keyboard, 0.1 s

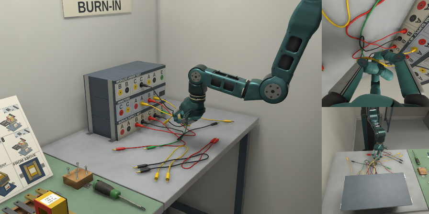R 77 502 1226, -39 74 54, -43 -67 61, 11, tips 0 30 106, 5 3 146, -5 3 147. Base. Camera 1441, 0 34 94, 100 1 0

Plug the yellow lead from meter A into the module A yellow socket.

> a3 r16 s1 i3 q2 j2 z13
